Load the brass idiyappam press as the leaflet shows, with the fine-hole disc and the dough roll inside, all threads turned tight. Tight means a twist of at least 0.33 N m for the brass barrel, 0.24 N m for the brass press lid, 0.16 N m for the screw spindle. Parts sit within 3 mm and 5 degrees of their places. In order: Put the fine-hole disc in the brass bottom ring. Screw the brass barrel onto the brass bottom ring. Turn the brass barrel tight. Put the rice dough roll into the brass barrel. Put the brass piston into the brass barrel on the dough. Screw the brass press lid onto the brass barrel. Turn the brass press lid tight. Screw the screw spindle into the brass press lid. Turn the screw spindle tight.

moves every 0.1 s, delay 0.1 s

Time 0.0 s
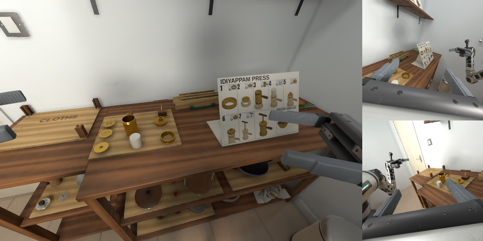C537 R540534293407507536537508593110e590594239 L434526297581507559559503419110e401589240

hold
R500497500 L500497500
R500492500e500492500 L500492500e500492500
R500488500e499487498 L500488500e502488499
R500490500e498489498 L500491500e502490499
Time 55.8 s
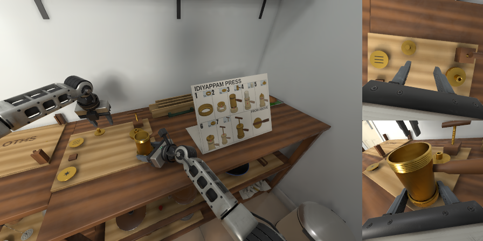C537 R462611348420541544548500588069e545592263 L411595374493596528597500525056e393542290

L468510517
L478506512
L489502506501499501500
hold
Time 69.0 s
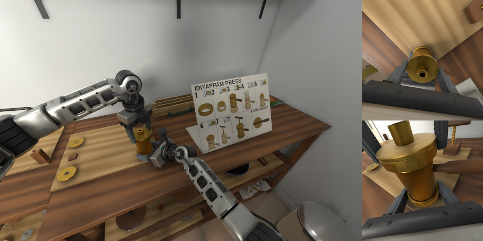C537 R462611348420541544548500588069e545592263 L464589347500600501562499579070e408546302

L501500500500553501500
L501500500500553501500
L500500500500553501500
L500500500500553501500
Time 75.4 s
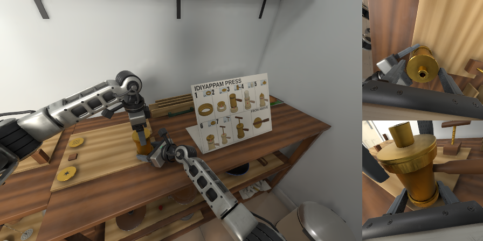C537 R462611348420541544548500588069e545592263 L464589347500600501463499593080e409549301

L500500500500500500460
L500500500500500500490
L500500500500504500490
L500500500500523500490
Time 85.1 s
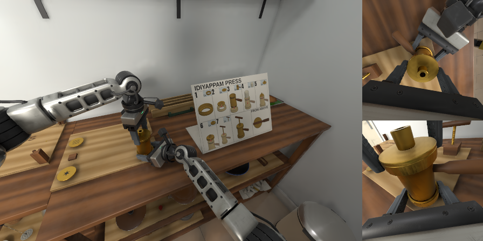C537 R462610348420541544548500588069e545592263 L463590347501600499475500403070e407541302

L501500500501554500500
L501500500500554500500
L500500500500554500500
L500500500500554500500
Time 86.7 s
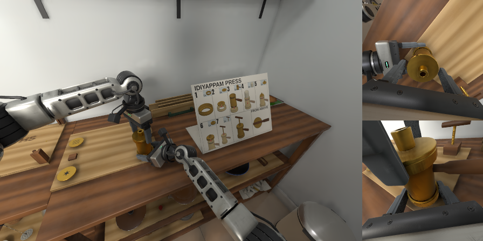C537 R462610348420541544548500588069e545592263 L464590347499600500425499566080e407539302

L500501500500489500500
L500501500500468500500
L500500500501455500500
L500500500501451500500
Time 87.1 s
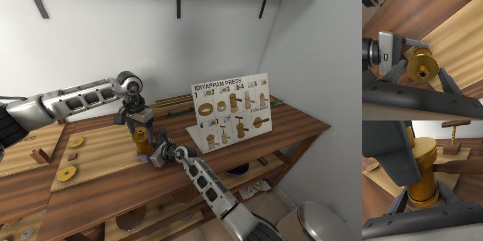C537 R462610348420541544548500588069e545592263 L464590347499600500408499539080e407539302

L500500500500451499500e500500500
L500500500500451499500
L500500500501450500500
L500500499500450500500
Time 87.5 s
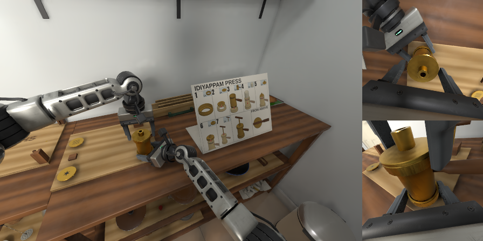C537 R462611348420541544548500588069e545592263 L464590347500600500406500465080e407540302

L500500499500451500500
L500500500500451500500
L500500500500451500500
L500500500501451500500
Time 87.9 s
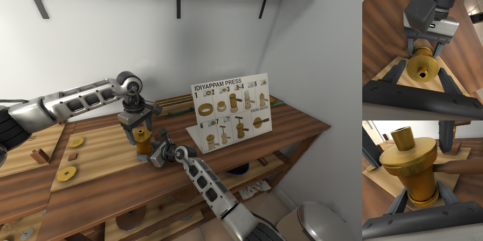C537 R462611348420541544548500588069e545592263 L464590347499600500456499410080e408541302

L500500500501462500500
L500500500500482500500
hold
hold
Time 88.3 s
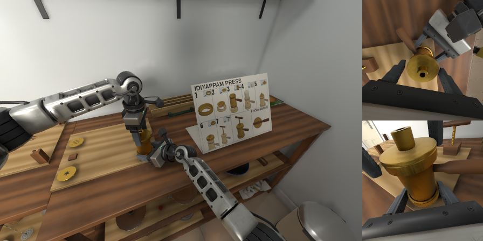C537 R462611348420541544548500588069e545592263 L464590347499600500500500400080e408542302

hold
L500500500500500500460
L500500500500500500460
L500500500500500500460
L500500500500500500490
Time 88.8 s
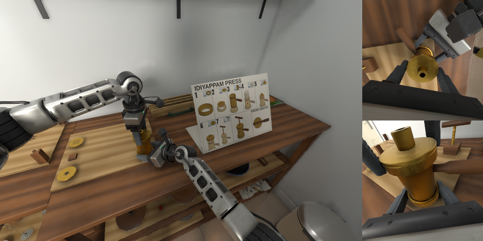C537 R462611348420541544548500588069e545592263 L464590347499600500499500400070e408542302

L500500500500512500490
L500500500500534500490
L500500500500548500500
L500500500500551500500
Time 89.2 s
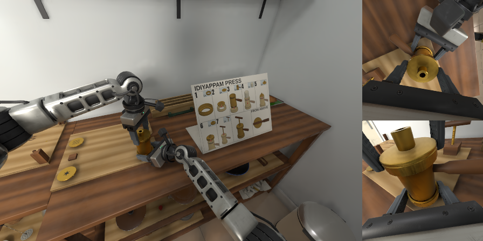C537 R462611348420541544548500588069e545592263 L464590347499600500466500406071e408542302

L500500500500552500500
L500500500500552500500
L500500500500545500500
L500500500500535501500
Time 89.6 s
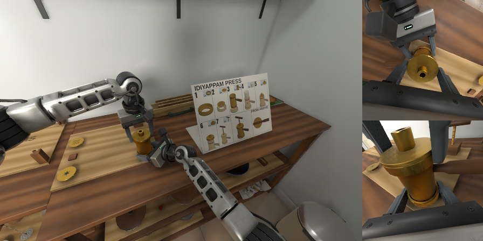C537 R462611348420541544548500588069e545592263 L464590347500600501410500457071e407541302

L500500500500528501500
L500500500500526500500
L500500500499520500500
L500500500500510500500
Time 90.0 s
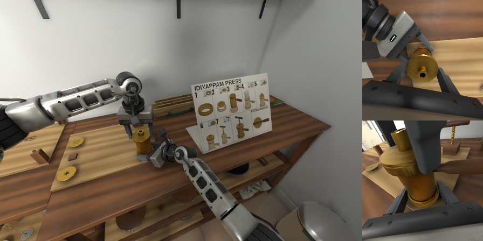C537 R462611348420541544549500587069e545592263 L464590347500600501400500497069e407540302

L500500500500503501500
hold
hold
L500500500500508501500
L500500500500515501500
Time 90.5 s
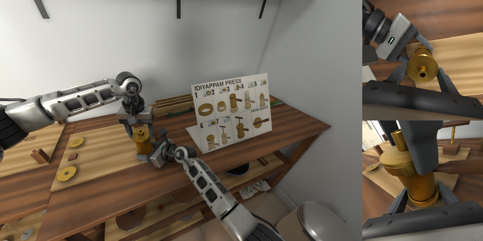C537 R462611348420541544549500587069e545592263 L464590347500600501400500503069e407540302

L500500500500517501500
L500500499500516500500
L500500499500512500500
L500500500
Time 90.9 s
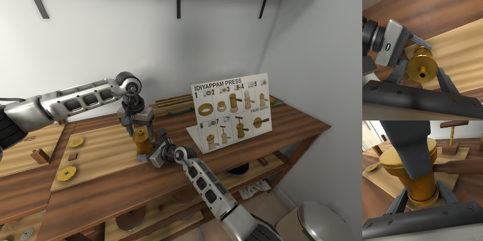C537 R462611348421541545550500587069e544592263 L463590347500600501403500523070e407540302

hold
hold
L500500500500502500510
hold
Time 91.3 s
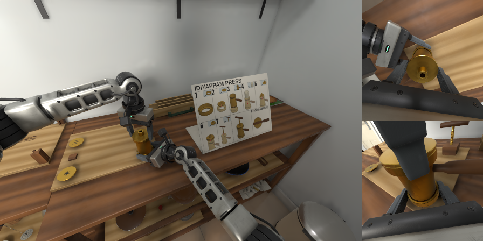C537 R462611348421541545549500587069e544592263 L463590347500600501403500525073e407540302

hold
hold
L500494500500498500500
L500484500499495500500
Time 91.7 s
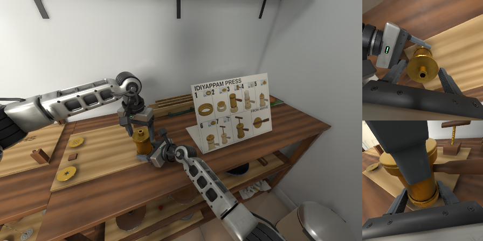C537 R462611348420541544548500588069e545592263 L463590347500600501403500526080e407540302

L499481502499486500500
L497486506498473499500
L496492511497464498500e504495503
L495496515497462498500e504495503
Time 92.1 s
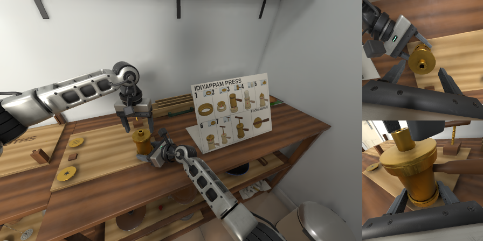C537 R462611348420541544548500588069e545592263 L463583349501600498400501496080e407537303

L495499517497462498500
L494499518497462498500
L493499518498462497500
L494499518498462497500
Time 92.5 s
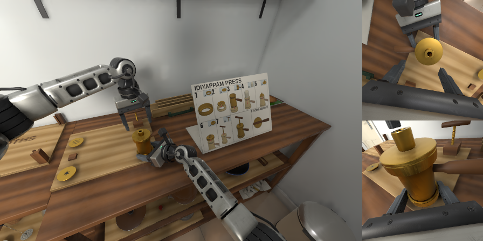C537 R462610348420541544548500588069e545592263 L460582356506600495420502440080e410536304

L494500518498463497500
L494499519498463498500
L493499519498462498500
L494499519499462497500
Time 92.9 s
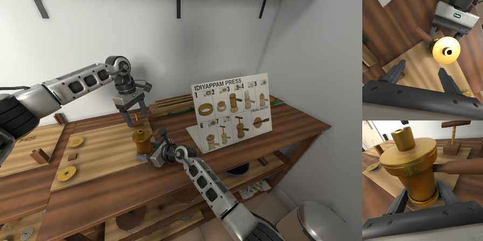C537 R462610348420541544548500588069e545592263 L457582365513599497466502406080e412536305

L493499520500462497500
L493499520501462497500
L493499520502462497500
L492500521502462498500
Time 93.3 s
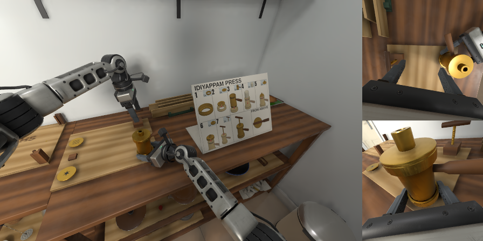C537 R462610348420541544548500588069e545592263 L455581374517598506525502403080e413536306

L492499521503462498500
L492499520504462498500
L491499520504462498500
L491499521503462498500
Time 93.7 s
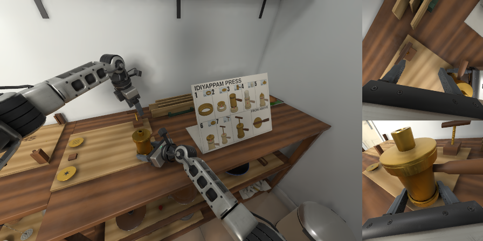C537 R462610348420541544548500588069e545592263 L451581383513597519574504433080e414536307

L491499520503462498500
L491500519504462498500
L491501518504462498500
L492502516504463498500
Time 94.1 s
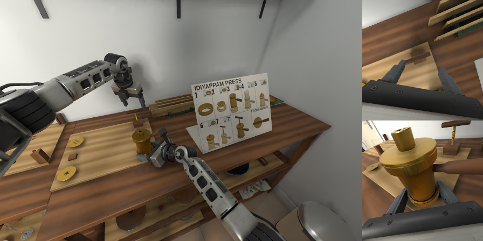C537 R462610348420541544548500588069e545592263 L447581392502596528599502486080e419535309

L493504512503466499500
L495506507503471500500
L497505504502480500500
L498503501
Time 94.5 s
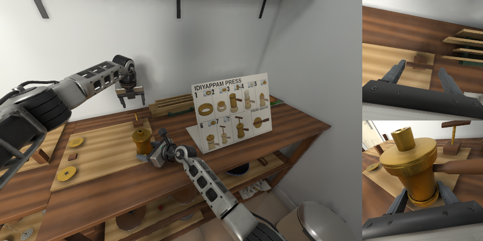C537 R462610348420541544548500588069e545592263 L444583396489595530594500534080e427535311

hold
hold
hold
L500508499500500500519
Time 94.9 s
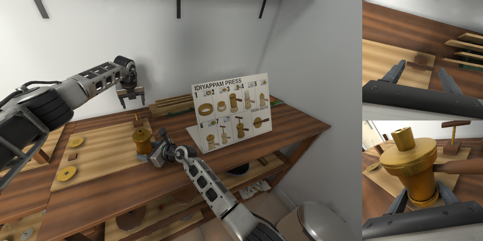C537 R462610348420541544548500588069e545592263 L444583397488595530593500537080e428535312

L499515499
L499517499
L499516499
L500514499501500500500
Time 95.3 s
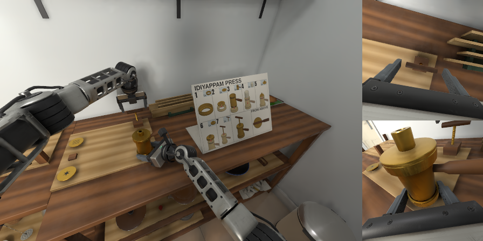C537 R462610348420541544548500588069e545592263 L444590396488595530593500537099e427538311

L500511500
L500506500
L500502500
hold
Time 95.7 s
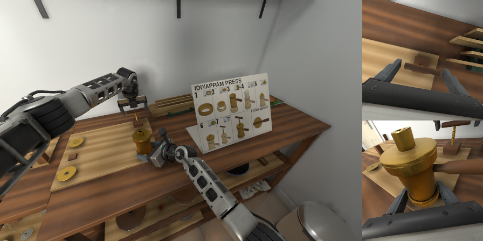C537 R462610348420541544548500588069e545592263 L444594396488594531593500537099e427540311

hold
L500500500500500500460
L500500500500500500460
L500499500500500500460
L500500500500500500490
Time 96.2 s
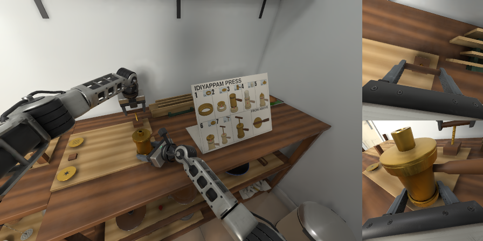C537 R462610348420541544548500588069e545592263 L444594396488594531593500537079e427540311

L500498500500500500490
L500488500500500500490
L501477498
L506473488500502500500
L510473477500505500500
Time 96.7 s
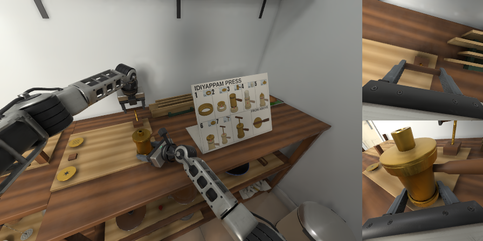C537 R462610348420541544548500588069e545592263 L444588396488594531593500537079e426538311

L514473466499507500500
L517474459499507500500
L518476456499508500500
L519476456499508500500
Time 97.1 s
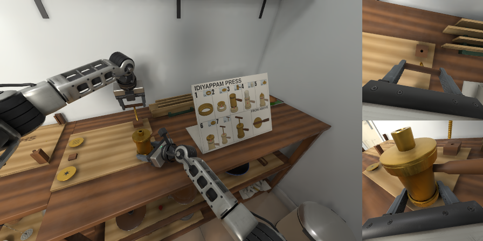C537 R462610348420541544548500588069e545592263 L450577382490594532596500528079e413535306

L519475457499508500500
L519475457499508500500
L518477457499508500500
L517479460499508500500
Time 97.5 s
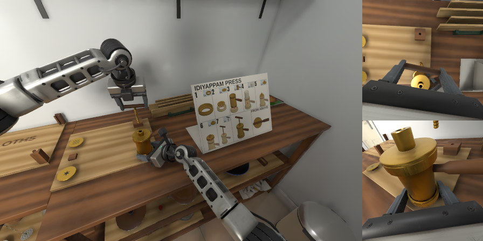C537 R462610348420541544548500588069e545592263 L458566363494594533599500516079e405532302

L513489469499507500500
L510498479499505499500
L505501489499503499500
hold
